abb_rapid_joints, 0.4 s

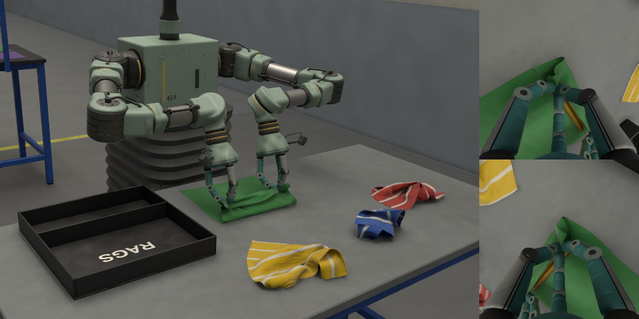R joints 83 32 -91 122 -155 109 57, 488 -107 51, 38 -1 -93, -93 3 -38, 2, tips 0 -3 147, 8 8 147, -10 6 143. L joints 83 26 -91 118 -153 107 56, 493 69 49, 37 -2 -93, 93 -3 37, 3, tips 0 1 146, 9 -9 146, -12 -7 142. Torso joints 346. Base. Camera 1557 -945 655, -73 59 -34, 62 78 4
T_ROB_R: MoveAbsJ [83.0,31.7,-90.9,121.5,-154.9,109.0,57.0], vmax, fine, tool0;
T_ROB_R: g_MoveTo 1.7;
T_ROB_R: Set_thumb [0.0,-3.3,146.6];
T_ROB_R: Set_index [8.0,7.6,146.8];
T_ROB_R: Set_middle [-10.5,6.1,142.6];
T_ROB_L: MoveAbsJ [83.4,26.4,-91.4,117.7,-153.3,107.4,55.8], vmax, fine, tool0;
T_ROB_L: g_MoveTo 2.7;
T_ROB_L: Set_thumb [0.0,1.3,145.6];
T_ROB_L: Set_index [8.7,-9.2,146.1];
T_ROB_L: Set_middle [-12.0,-7.4,142.5];
Set_torso [345.9];
Set_base [0.0,0.0,0.0];

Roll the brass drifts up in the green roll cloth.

T_ROB_R: MoveAbsJ [83.0,31.7,-90.8,121.5,-154.8,109.0,57.0], vmax, fine, tool0;
T_ROB_R: g_MoveTo 25.3;
T_ROB_R: Set_thumb [0.0,22.4,128.8];
T_ROB_R: Set_index [-23.4,-13.2,120.1];
T_ROB_R: Set_middle [12.2,-6.7,126.4];
T_ROB_L: g_MoveTo 21.5;
T_ROB_L: Set_thumb [0.0,-22.3,128.2];
T_ROB_L: Set_index [-20.4,12.0,121.9];
T_ROB_L: Set_middle [9.3,5.4,127.2];
